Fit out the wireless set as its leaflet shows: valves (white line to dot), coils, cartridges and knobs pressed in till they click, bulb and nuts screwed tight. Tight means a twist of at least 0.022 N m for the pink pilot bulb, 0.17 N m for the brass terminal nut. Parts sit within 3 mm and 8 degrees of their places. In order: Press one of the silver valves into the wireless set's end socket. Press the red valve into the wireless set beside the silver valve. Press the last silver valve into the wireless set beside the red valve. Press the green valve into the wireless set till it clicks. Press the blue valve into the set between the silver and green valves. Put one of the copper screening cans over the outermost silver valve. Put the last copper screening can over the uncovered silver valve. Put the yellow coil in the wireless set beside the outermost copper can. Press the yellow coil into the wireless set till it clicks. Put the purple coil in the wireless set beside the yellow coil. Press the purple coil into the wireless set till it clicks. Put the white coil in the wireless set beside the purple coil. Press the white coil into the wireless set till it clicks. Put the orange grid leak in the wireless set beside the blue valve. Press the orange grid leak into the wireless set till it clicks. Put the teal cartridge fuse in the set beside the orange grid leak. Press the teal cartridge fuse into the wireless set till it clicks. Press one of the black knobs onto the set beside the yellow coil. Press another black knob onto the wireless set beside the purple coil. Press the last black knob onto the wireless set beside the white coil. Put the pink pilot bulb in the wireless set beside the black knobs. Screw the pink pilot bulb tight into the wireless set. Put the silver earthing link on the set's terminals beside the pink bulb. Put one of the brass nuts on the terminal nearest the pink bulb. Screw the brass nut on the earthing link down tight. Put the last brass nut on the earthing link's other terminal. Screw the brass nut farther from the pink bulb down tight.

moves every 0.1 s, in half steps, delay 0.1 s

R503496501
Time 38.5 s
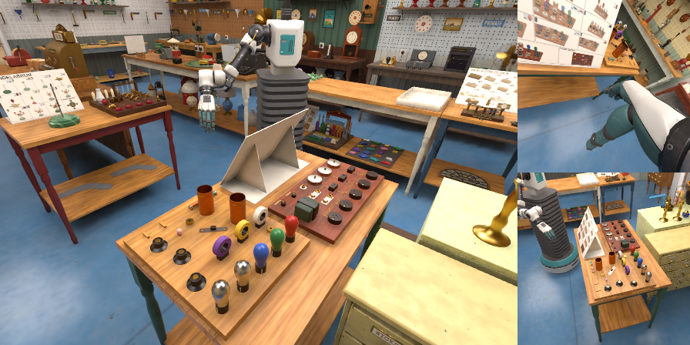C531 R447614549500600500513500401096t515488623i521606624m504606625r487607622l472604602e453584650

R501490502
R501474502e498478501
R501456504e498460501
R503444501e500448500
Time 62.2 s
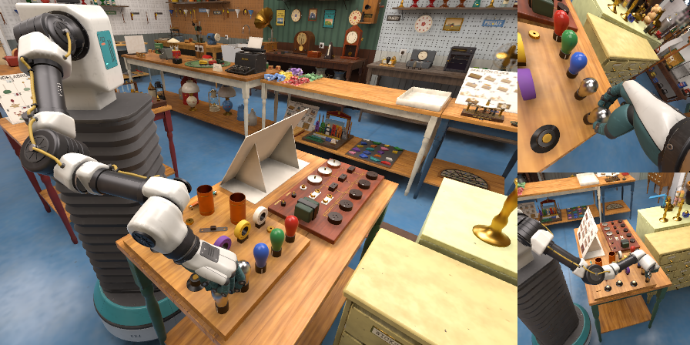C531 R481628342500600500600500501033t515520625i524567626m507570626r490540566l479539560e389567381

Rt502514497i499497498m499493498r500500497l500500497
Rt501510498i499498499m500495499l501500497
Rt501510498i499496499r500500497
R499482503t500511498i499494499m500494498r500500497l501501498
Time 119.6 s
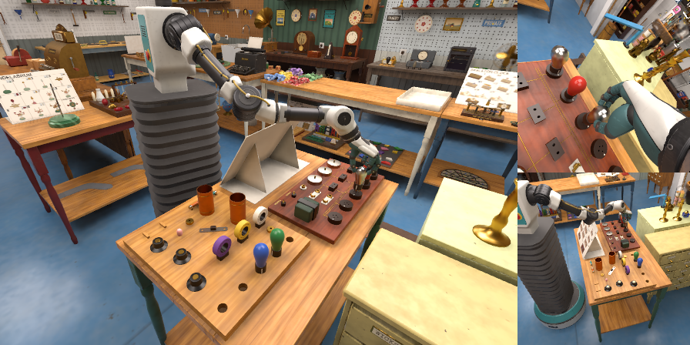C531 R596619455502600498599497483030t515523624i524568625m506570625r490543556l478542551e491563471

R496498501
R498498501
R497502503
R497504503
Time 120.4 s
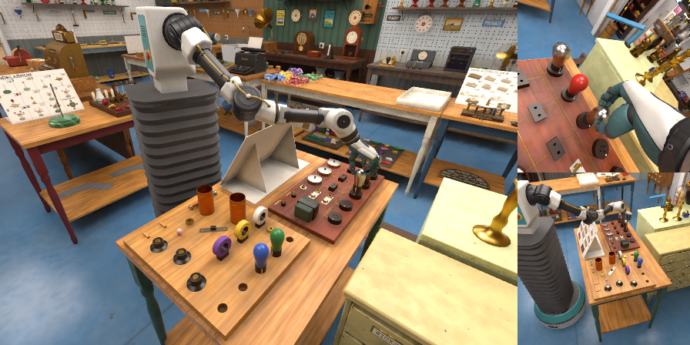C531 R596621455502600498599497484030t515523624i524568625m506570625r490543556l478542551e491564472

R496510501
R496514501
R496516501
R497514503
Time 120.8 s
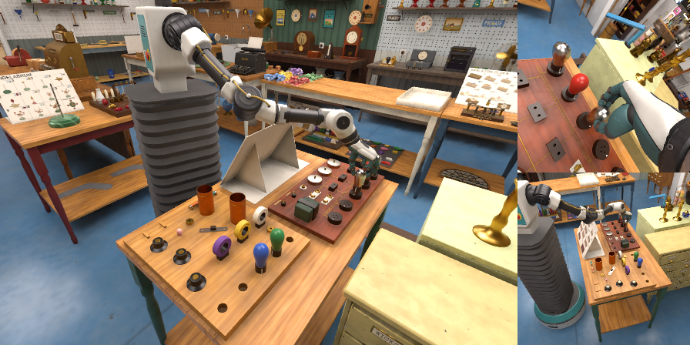C531 R596622455502600498599497484030t515523624i524568625m506570625r490543556l478542551e492564473

hold
R496496501
hold
hold
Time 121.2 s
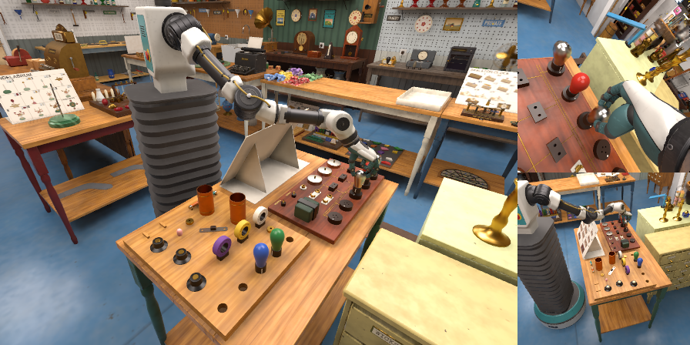C531 R596623455502600498599497484030t515523624i524568625m506570625r490543556l478542551e492564473

hold
hold
hold
R495500504t501522494i499492498m500488495r500499501
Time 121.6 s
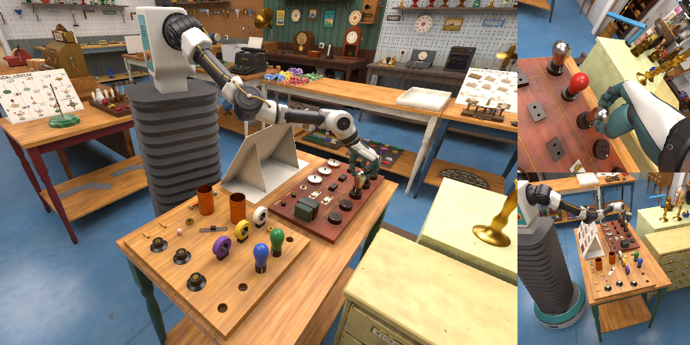C531 R596623455502600498599498484030t515523624i524568625m506570625r490543556l478542551e492564473

R495504504t502531489i498487497m499483493
R495508504t502532489
R496512501t503533488i498486496m500482492r500501499
R496516501m500482493
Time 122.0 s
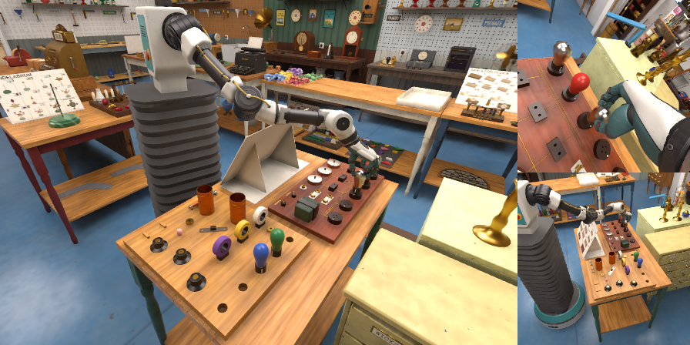C531 R596623455503600498599497484029t515525624i524567625m505570624r490542557l478542551e492564473

R496520501
R494524502
R494528500
R494530500i498484495m501484494
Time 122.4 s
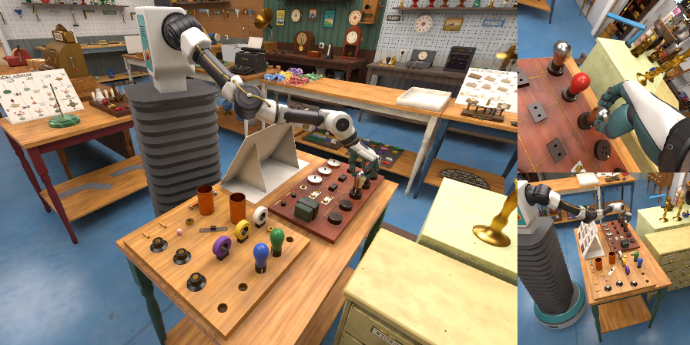C531 R596623455503600498599497484029t515525624i524567625m505570624r490543556l478542551e493564474

R496530501
R495530504
R495530504
hold
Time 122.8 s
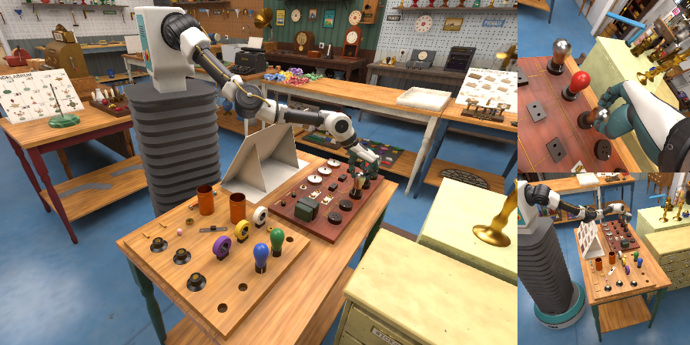C531 R596624455503600497599496484029t515524624i524567625m506570624r490543556l478542551e493564476

hold
R495526504t503527492i498488497m500487497
R495522504t501511498i499495499m500495499
R495518504t500499500i500501500m500501500
R495514504t500497500i500503500m500503500
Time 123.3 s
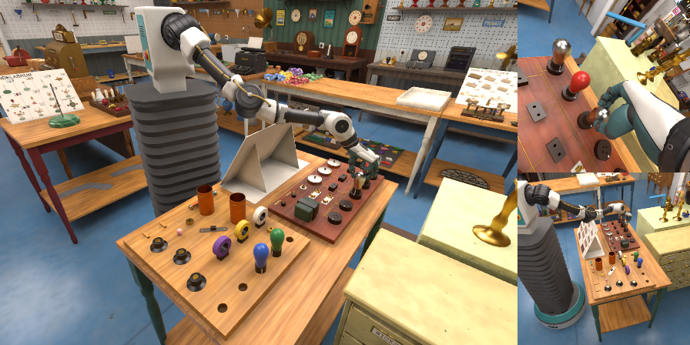C531 R596624455503600497599497484030t515523624i524567625m506570624r490543556l478542551e493564476

R495506504t500496500i500505500m500505500
R497486503t500489500i500514500m500512500r500500503l500500502
R495452504t500489500m500512500r500498506l500499503
R493428504t500494500i499508500m500506500r500499504l501498506
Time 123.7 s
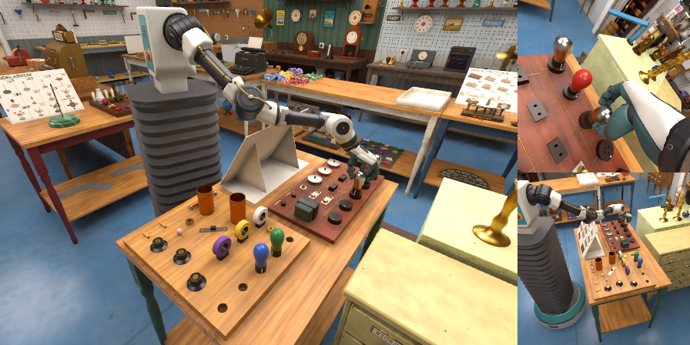C531 R596626455502600498599498484044t515516624i524574625m506577624r490543557l478542552e492565475

R482426516501506502500t500499500r500498505l500499504
R473442528503512503500m500499501r500499504l500500503
R479466524503510503500t500501501m500499501r500498503l500500502
R489484512t500501500r500500502
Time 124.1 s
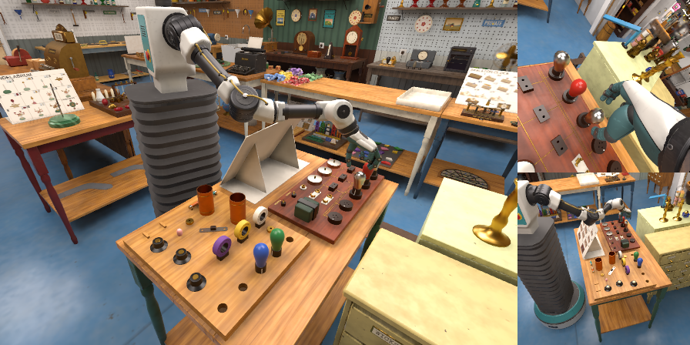C531 R593613458501600498598498480057t515510624i523582625m506583625r490541563l478540557e488563466

Rr500500502
Rl500499501
hold
hold
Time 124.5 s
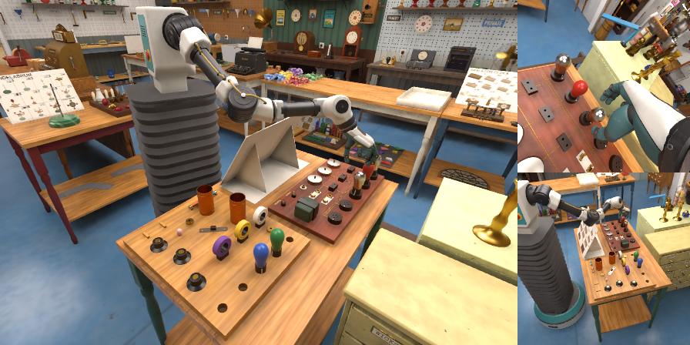C531 R592612459500600499598499478056t515511624i523582625m506582625r490540566l478539559e487563465

hold
Rl501500500 B494498494
B485496484
B475493473
B466491463
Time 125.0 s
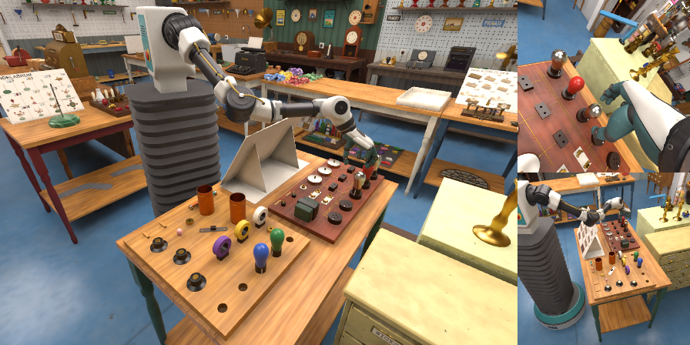C531 R589612454500600499597500476056t515511624i523582625m506582625r490540566l479539559e483563461

B459489456
B454488450
B452488448
B454489450
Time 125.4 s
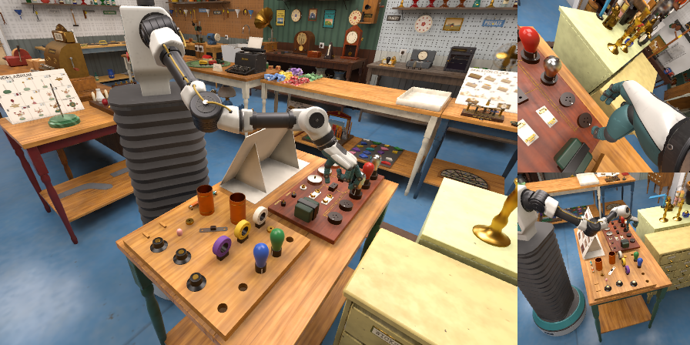C531 R562612418500600499593500464056t515511624i523582625m506582625r490540566l479539559e458562440

B457490454
B463491460
B472492469
B482495480
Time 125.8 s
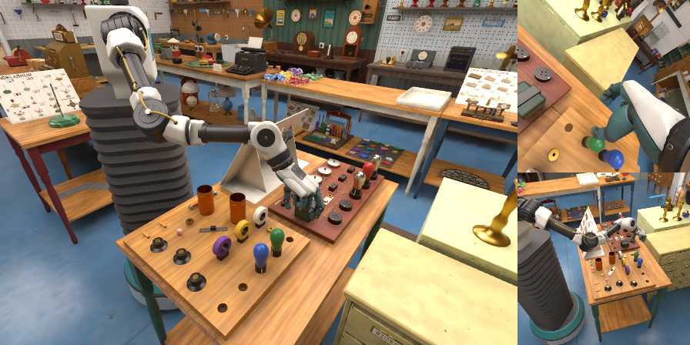C531 R527612386500600499587499451056t515511624i523582625m506582625r490540566l479539559e428563422

B492498491
hold
hold
hold
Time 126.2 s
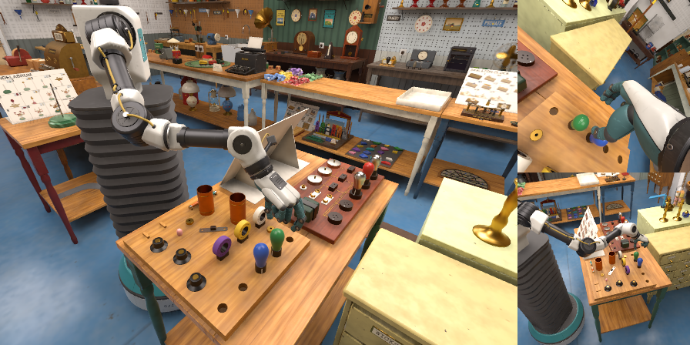C531 R518612378500600499585499448056t515511624i523582625m506582625r490540566l479539559e421563419

hold
hold
hold
hold
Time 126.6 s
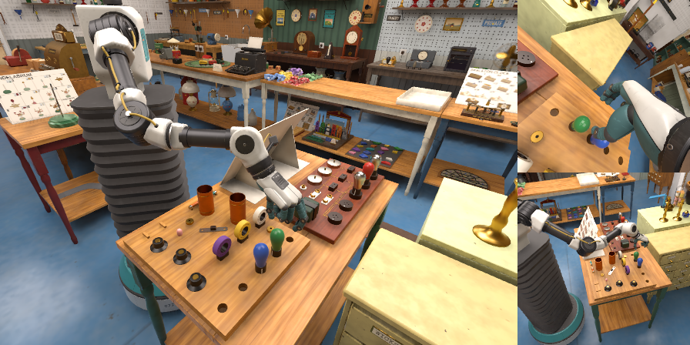C531 R518612378500600499585499448056t515511624i523582625m506582625r490540566l479539559e420563418

hold
hold
hold
R492502513500504500500t500498500i500502500m500502500
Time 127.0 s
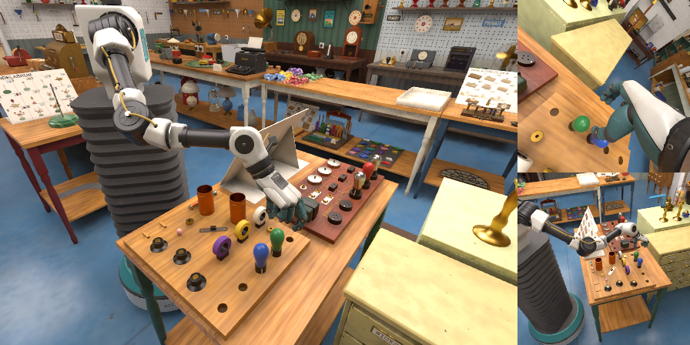C531 R518612378500600499585499448056t515511624i523582625m506582625r490540566l479539559e420563418

R487506523502508499500
R484506528502510499500
R487504523502508499500
R492502515
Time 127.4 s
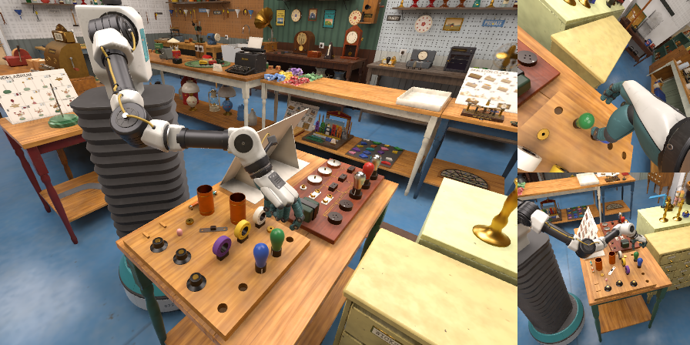C531 R516613382500600500583500444059t515510624i523584625m506584625r490540566l479539559e418564418

hold
hold
hold
hold
hold
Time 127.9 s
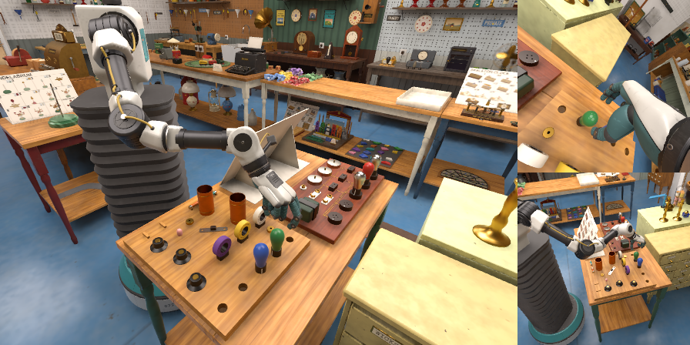C531 R516614383500600500582500443059t515510624i523584625m506584625r490540566l479539559e417565418

R499520503
R499542503
R497556503
R498550501
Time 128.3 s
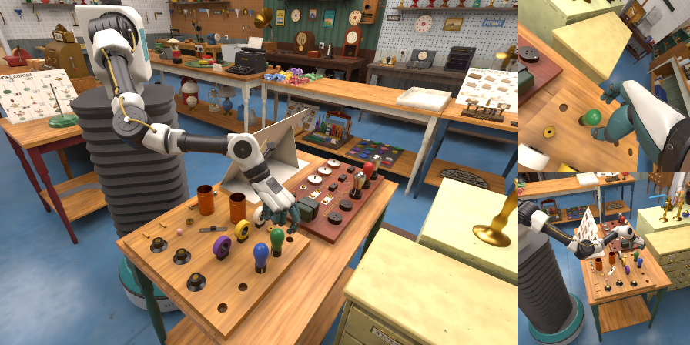C531 R516620383500600500582500443059t515510624i523584625m506584625r490540566l479539559e417567420

R498542501
R498532501
R496518501
hold
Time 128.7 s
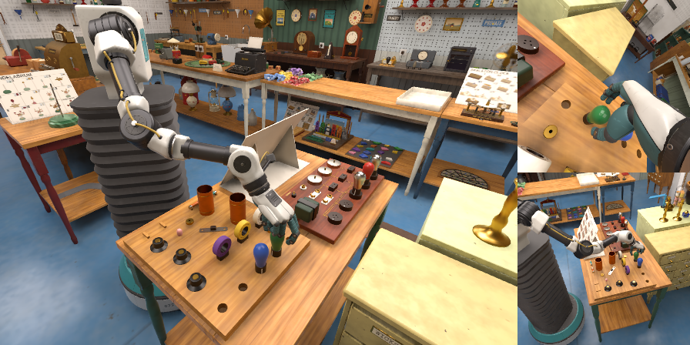C531 R516629383500600500582500443059t515510624i523584625m506584625r490540566l479539559e420570425

hold
hold
R499496503t500506500i500494500m500495500
hold
Rt500506500i500495500m500495500
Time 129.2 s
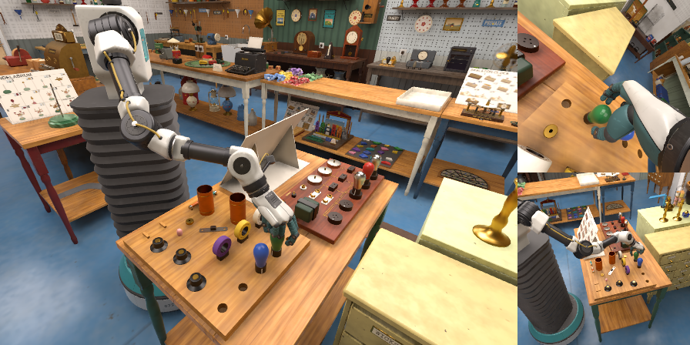C531 R516629383500600500582500443054t515512624i523581625m506581625r490540566l479539559e420570425

Rt500504500i500496500m500495500
Rt500504500i500496500m500495500
Rt500504500i500496500m500495500
Ri500496500m500495500
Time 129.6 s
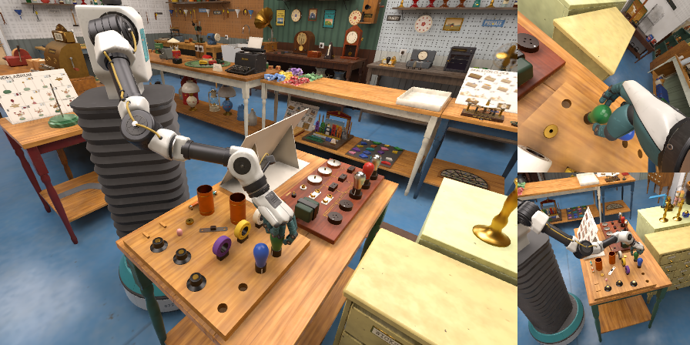C531 R516629383500600500582500443042t515518624i523575625m506575625r490540566l479539559e420570425

Rt500504500i500496500m500495500
Ri500496500m500495500
Rt500499500i500496500m500500499
Ri500496500m500500499
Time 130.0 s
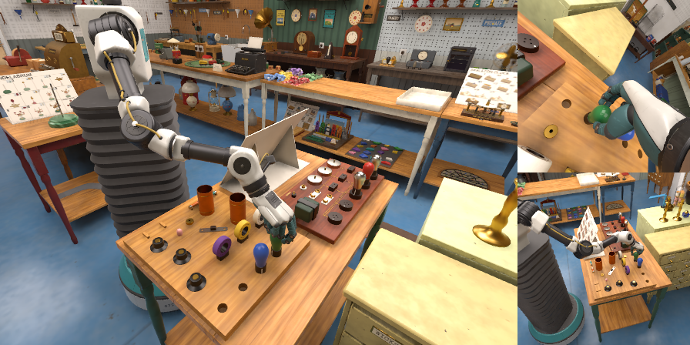C531 R516629383500600500582500443035t515520624i523570625m506571626r490540566l479539559e420570425

Ri500496500
Ri500499500
Rt500506500m500499500r500500499
Rt501509499i500499500m500497500r500500497l500500498
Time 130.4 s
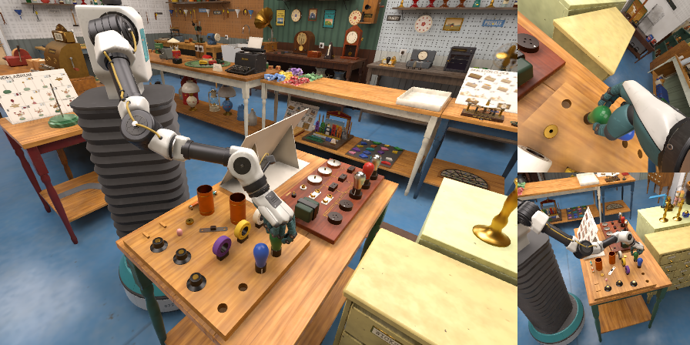C531 R516629383500600500582500443036t515519624i524568625m506571625r490540566l479539559e420570425

Rt501507499i500498499
Rt500507499i499495499m500496499r500500497l501500497
Rt500508498m500495498r500500497
R499490503t500509498i499495499l501501498
R499464503t501511498i500493498m500494498r500500497l500500498
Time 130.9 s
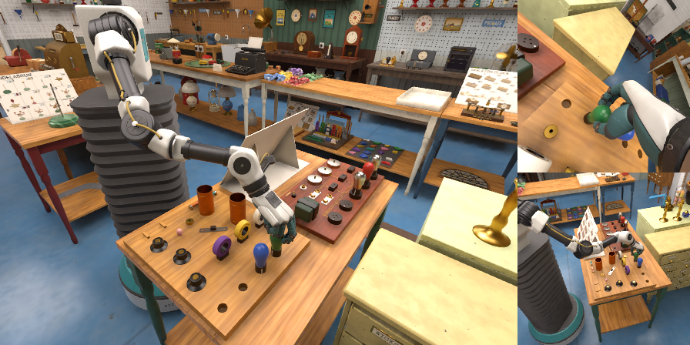C531 R516629383500600500582500443033t515522624i523568625m506570625r491540562l479539556e420570425

R505436503l500500498
R533432510t501512498m500493499r499500497l500500498
R565448516t501513498i499494499l500501498
R581472521r500501498
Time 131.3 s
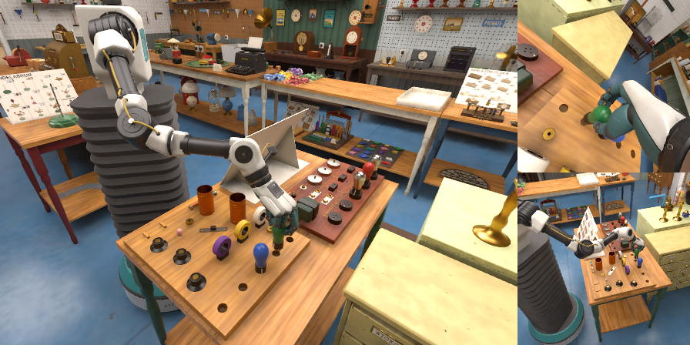C531 R518620383500600500582500443032t515521624i524567625m506570625r490540559l479540553e421568423

R578488520t501514497m499493497l500501499
R549496515t501516497i499492498m499492497r500501499l500501499
R518496509r499501499
Rl500501499
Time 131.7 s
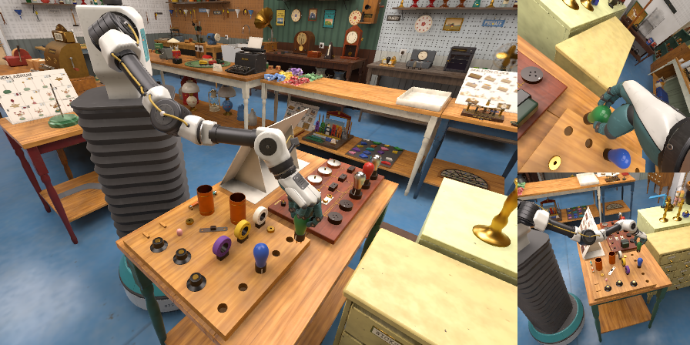C531 R533617387500600501582500443031t515522624i524567625m506569625r490541557l478541552e439563435

Rr500501499
hold
hold
R499496504
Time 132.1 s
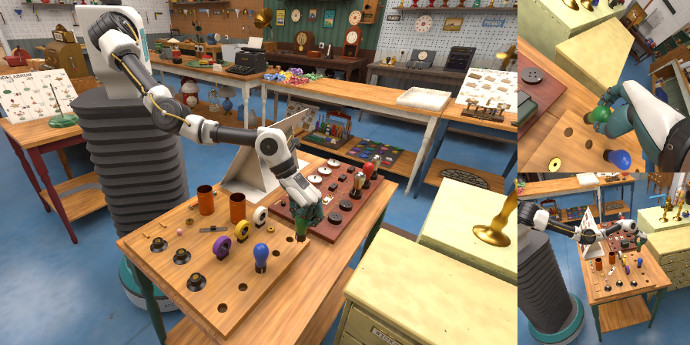C531 R533617386500600500582500443031t515522625i524567625m506569625r490542556l478542551e439564435

R499496504
hold
hold
hold
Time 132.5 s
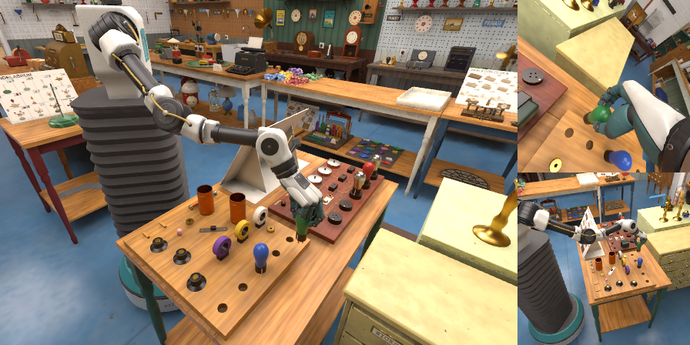C531 R533617387500600500582500443031t515522625i524567625m506569625r490542556l478542551e440564435

B500499504
B502496517
B505493534
B507490548
B508487559
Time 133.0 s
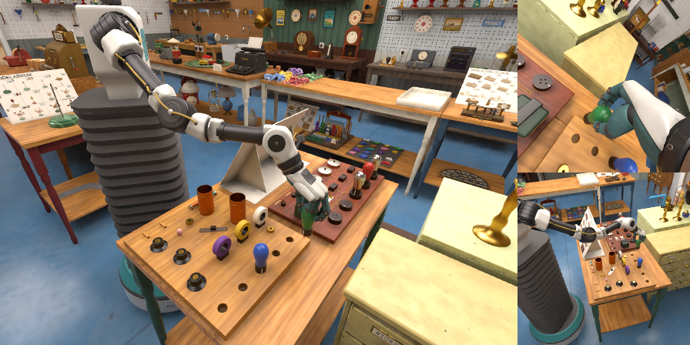C531 R540617394500600500585500447031t515522625i524567625m506569625r490542556l478542551e445563437

B509486564
R499496503498500501500 B509486563
B508488558
B506491546
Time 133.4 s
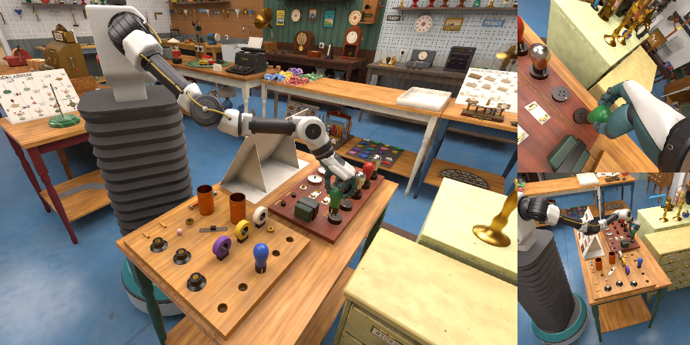C531 R567618421500600500593500464031t515522625i524567625m506569625r490542556l478542551e465563447

B504494529
B502497513
hold
hold
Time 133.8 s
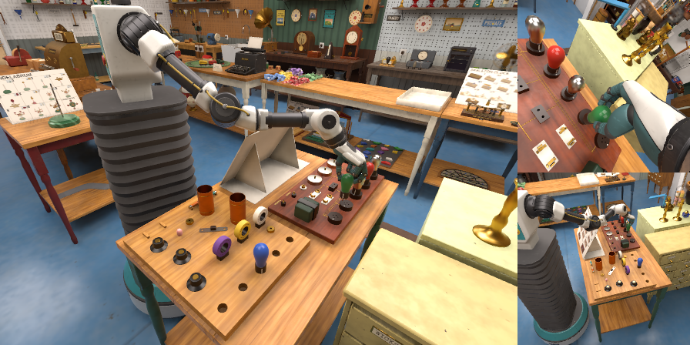C531 R579617439500600499596500473031t515522625i524567625m506569625r490542556l478542551e474564453

hold
hold
hold
R485496480500502500500
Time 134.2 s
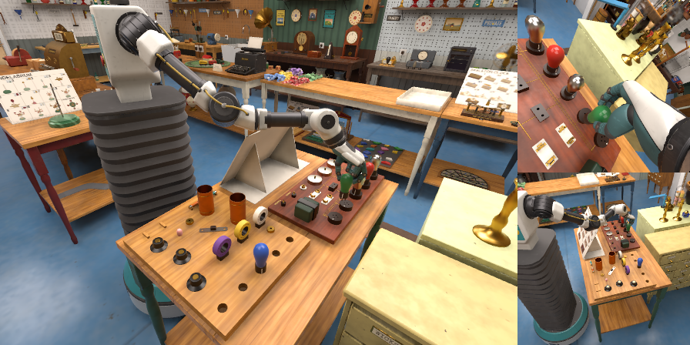C531 R578617438500600500596500473031t515522625i524567625m506569625r490542556l478542551e474564454

R471496457500504500500
R461496441498506501500
R462498443499506503500
R466498448
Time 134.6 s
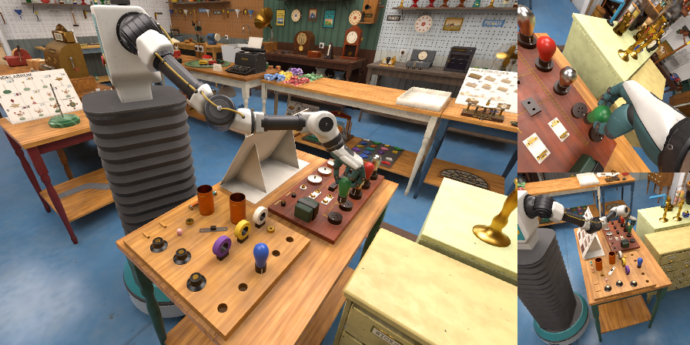C531 R574617431500600499596500470031t515522625i524567625m506569625r490542556l478542551e470565446

R473498456501504502500
R478496465500504500500
R483496474
R487496487
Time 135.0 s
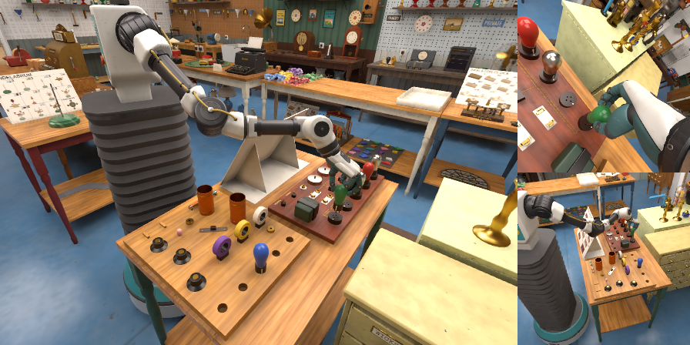C531 R569618422498600499595501468031t515522625i524567625m506569625r490542556l478542551e465564438

R492496496
hold
hold
hold
R498498501
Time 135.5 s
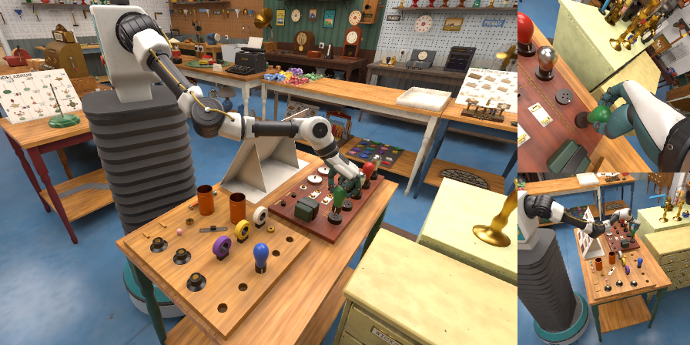C531 R567618420499600499595501467031t515522625i524567625m506569625r490542556l478542551e464564436

R496502501500502500500
R497504503
R497506503
R499504503
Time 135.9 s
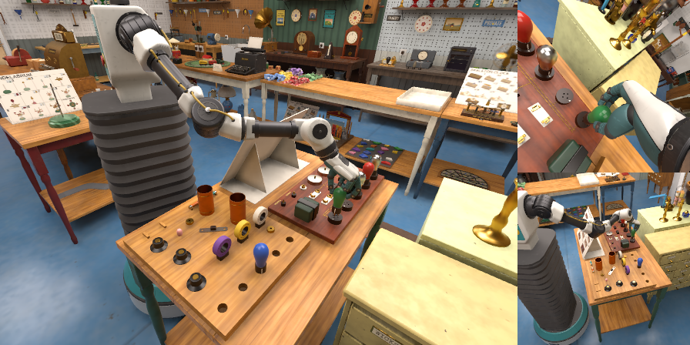C531 R567619420498600499594501467031t515522625i524567625m506569625r490542556l478542551e464564436

R496506501
R497506503
R497506503
R497504503
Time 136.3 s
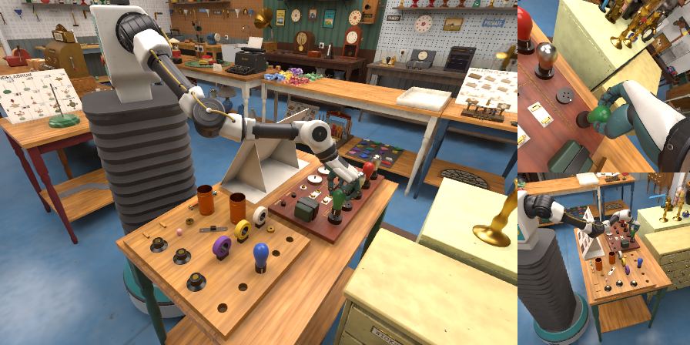C531 R567621420498600499594501466031t515522625i524567625m506569625r490542556l478542551e464565438

R496506501
R496508499
R496510501
R496512501
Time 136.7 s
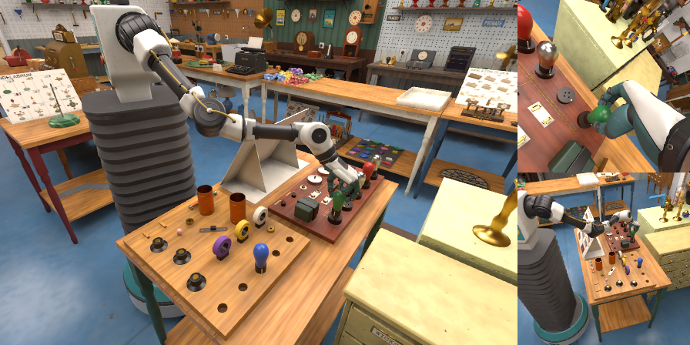C531 R568622420499600499594501467031t515522625i524567625m506569625r490542556l478542551e465565439

R496514501
R496510501
R494510502
R496496501
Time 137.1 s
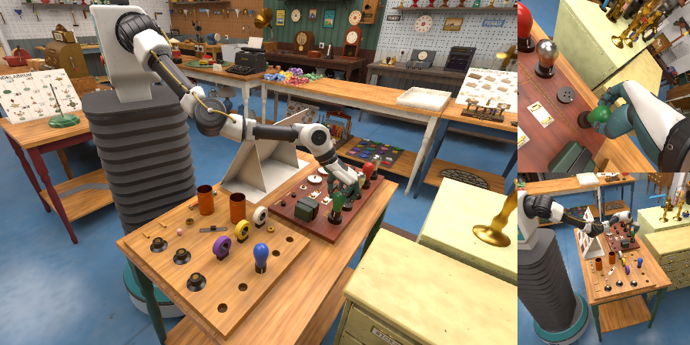C531 R568623420499600499594501467031t515522625i524566625m506569625r490542556l478542551e465565440

hold
hold
hold
hold
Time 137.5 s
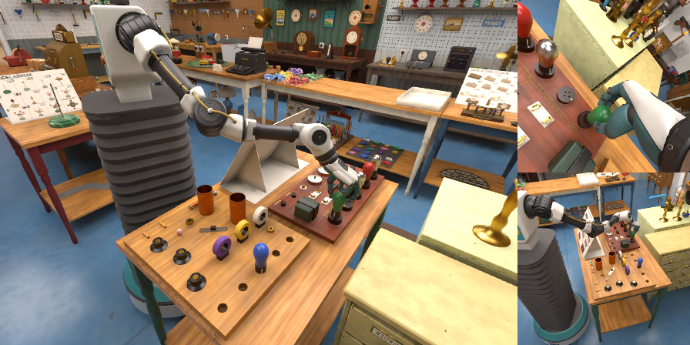C531 R568623420498600499594501467031t515522625i524566625m506569625r490542556l478542551e465565439

hold
R496500501t503525493i498488497m500488496r500501500
R496504501t504533489i497484495m500484494
R496508501t504534488
R496512501t504535487i497482494m500483493
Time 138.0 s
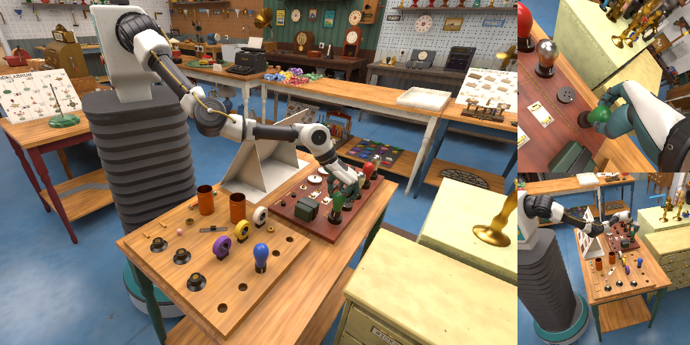C531 R568623420499600499594501467030t515522624i523566625m506569625r490543556l478542551e465565439

R496516501
R494520502
R494524502499500503500
R494526502
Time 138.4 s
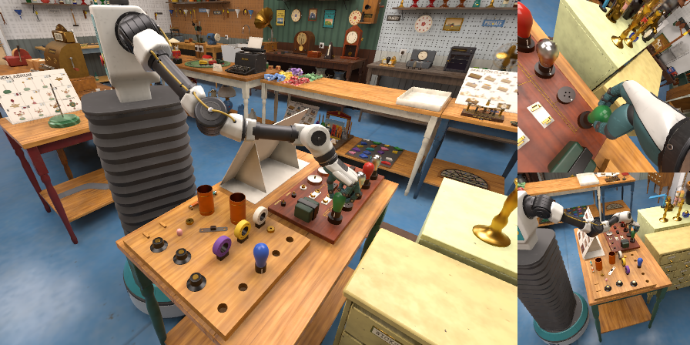C531 R568624420499600499594500467030t515522624i523566625m507569625r490543556l478542551e466565440

R494530502i499483495m499483494
R496528501
R494528502
hold
